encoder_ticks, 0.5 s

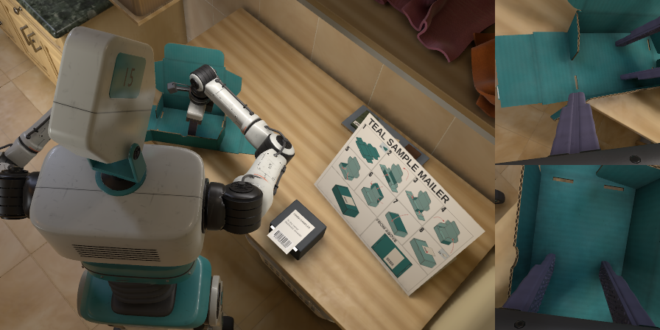R joints 52 18 -58 78 57 -90 -36, 513 -65 17, 2 17 -98, 99 -11 0, 63. L joints 34 32 -39 114 54 -88 48, 462 91 91, 25 -39 -89, -10 -92 38, 0. Torso joints 395. Base. Camera -417 -262 1430, 49 1 -87, 6 -100 2
2641,2247,1390,2933,2693,1028,1638,63,2430,2418,1607,3343,2658,1051,2597,0,395,0,0,2048

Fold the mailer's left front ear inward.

2636,2246,1387,2924,2690,1039,1632,64,2322,2456,1589,3382,2604,1125,2590,0,394,0,0,2048
